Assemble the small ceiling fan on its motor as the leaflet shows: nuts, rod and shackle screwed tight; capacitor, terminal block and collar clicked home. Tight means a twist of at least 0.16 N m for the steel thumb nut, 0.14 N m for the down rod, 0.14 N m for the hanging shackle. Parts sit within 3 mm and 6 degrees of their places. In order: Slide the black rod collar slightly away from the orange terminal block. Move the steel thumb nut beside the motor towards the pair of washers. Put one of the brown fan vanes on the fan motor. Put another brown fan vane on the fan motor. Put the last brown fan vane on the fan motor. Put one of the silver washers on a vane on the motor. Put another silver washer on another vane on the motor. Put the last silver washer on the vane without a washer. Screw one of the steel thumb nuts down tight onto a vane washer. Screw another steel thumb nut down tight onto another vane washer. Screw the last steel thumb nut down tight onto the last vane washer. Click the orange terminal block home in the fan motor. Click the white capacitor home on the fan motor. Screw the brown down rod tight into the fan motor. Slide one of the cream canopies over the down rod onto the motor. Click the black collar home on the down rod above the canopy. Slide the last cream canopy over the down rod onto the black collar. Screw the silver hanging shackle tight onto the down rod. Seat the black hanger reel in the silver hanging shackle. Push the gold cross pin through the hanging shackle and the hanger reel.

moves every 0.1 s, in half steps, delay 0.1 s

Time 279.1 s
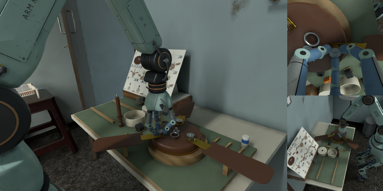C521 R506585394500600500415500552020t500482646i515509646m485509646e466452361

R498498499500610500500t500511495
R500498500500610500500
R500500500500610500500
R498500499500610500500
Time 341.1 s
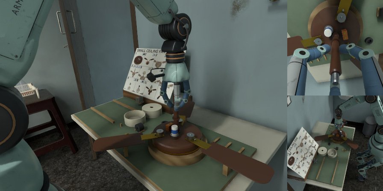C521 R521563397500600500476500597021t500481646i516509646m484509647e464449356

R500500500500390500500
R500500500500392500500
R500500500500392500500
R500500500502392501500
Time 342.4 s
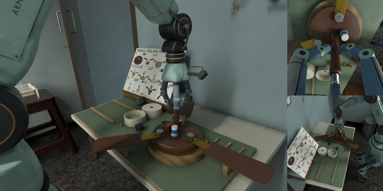C521 R521563397500600500407500462021t500481646i516509646m484509647e464449356

hold
R500502500
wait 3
R500500500500502500500t500504500i496498500m505498499
R500500500500504500500
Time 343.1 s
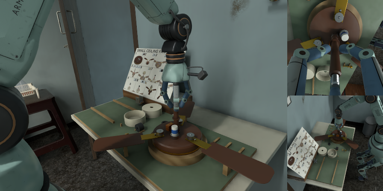C521 R521564397500600500407500462021t500481646i516509646m484509647e465449356

R500500500500508500500t500504500m505498500
R500500500500518500500t500504500i496498500m499500500
R500500500500554500500t500501500i498499499m503498499
R500500500500590500500t500505497i492496495m508495495
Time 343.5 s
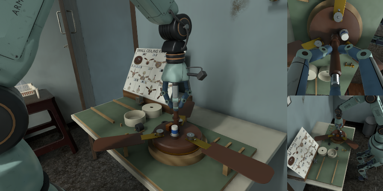C521 R521564397500600500403500474015t500485647i513507647m486509647e465449356

R500500500500606500500t500509495i487494492m514491492
R502500501498608499500t500511494i485493491m516490490
R502500501498610499500i485494492m514489491
R500498500500610500500
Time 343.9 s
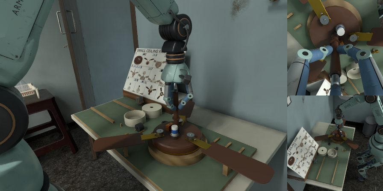C521 R521564397500600500413500550012t500486645i513505646m488509646e465449356

R500498500500610500500i485495492m512489492
R502498501498610499500m512488492
R500498500498612499500
R501498498500610500500i484496492
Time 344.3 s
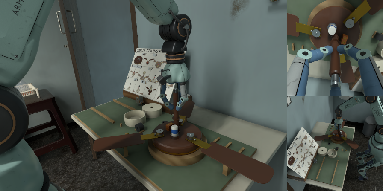C521 R521564397500600500478500598012t500486646i513505646m488508646e465449356

R501498498500610500500
R501498498498610499500
R501498498498610499500
R501498498500610500500
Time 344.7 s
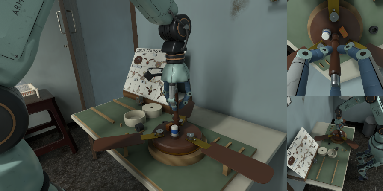C521 R521564397500600500557500582012t500486646i512506646m488508646e465449356

R501498498500608500500
R501498498498610499500
R501498498498610499500i484497492m512487491
R501498498500610500500
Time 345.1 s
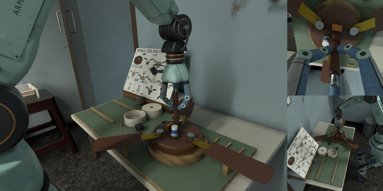C521 R521564397500600500599500515012t500486646i512506646m488508646e465449356

R501498498500612500500
R500498497498610499500
R500498497498608499500
R498498499498608499500
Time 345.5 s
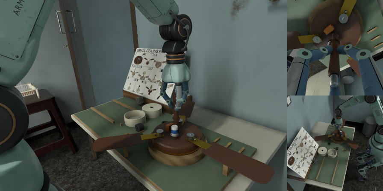C521 R521564397500600500571500430012t500486646i512506646m487507646e465449356

R498498499500610500500
R498498499500610500500
R498498499498610499500
R500498500498608499500
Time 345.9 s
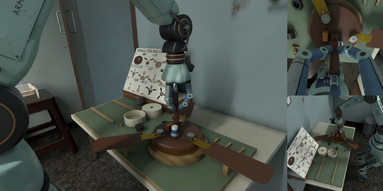C521 R521564397500600500507500400012t500486646i512506645m487507646e465449356

R500498500500608500500
R500498500500602500500
R500498500498566499500
hold
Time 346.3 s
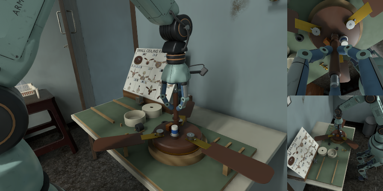C521 R521564397500600500437500422012t500486646i511507645m487507646e465449356

R499498502500504500500t500508496i487498494m511490493
Rt500506497i490500496m509491494
R500498500500498500500t500505498i492499497m507493496
R500498500500488500500t500502499i497499499m502497499
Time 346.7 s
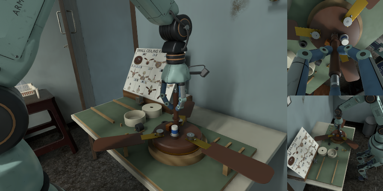C521 R521564397500600500434500425012t500485646i511507646m487507646e465449356

R500500500500474500500t500499500i501500500m499500500
R500500500500440500500t500498500i503500500m498501500
R499500502502410501500
R500500500502396501500
